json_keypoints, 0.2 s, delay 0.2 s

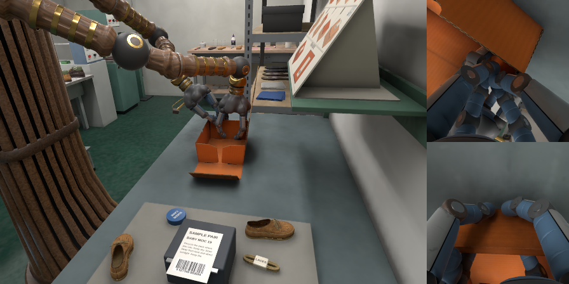R 671 249 30, -12 4 -99, 68 -73 -11, 37, tips 0 -19 179, 21 -1 180, 0 37 179, -40 1 179. L 612 236 93, 69 -6 -72, -71 12 -69, 0, tips 0 -7 172, 12 4 182, 12 -12 182, -13 -16 181. Base. Camera 855 -794 500, -22 87 -44, 97 23 -4
{"right": {"points": [685.3, 244.0, 148.6, 651.9, 269.7, 32.7, 690.4, 228.5, 26.4], "thumb": [0.0, -19.4, 179.3], "index": [21.3, -0.6, 180.0], "middle": [-0.4, 36.9, 178.8], "ring": [-39.8, 1.0, 179.2]}, "left": {"points": [529.0, 243.8, 179.6, 604.7, 237.4, 86.2, 618.9, 234.9, 100.0], "thumb": [0.0, -6.8, 172.4], "index": [12.5, 3.6, 182.3], "middle": [11.8, -12.2, 181.8], "ring": [-12.9, -15.7, 181.2]}, "base": [0.0, 0.0, 0.000]}

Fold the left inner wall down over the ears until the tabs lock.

{"right": {"points": [680.3, 244.2, 139.2, 665.6, 257.3, 20.4, 679.2, 242.7, 18.8], "thumb": [0.0, -0.3, 167.9], "index": [-7.7, 0.4, 162.0], "middle": [-0.4, 9.7, 165.6], "ring": [-11.5, 0.2, 166.0]}, "left": {"points": [535.2, 246.3, 163.7, 609.2, 238.2, 69.0, 623.6, 235.9, 82.6], "thumb": [0.0, 5.4, 178.9], "index": [5.8, 0.1, 179.0], "middle": [0.0, -5.9, 179.0], "ring": [-5.3, 0.0, 178.9]}, "base": [0.0, -0.1, -0.001]}
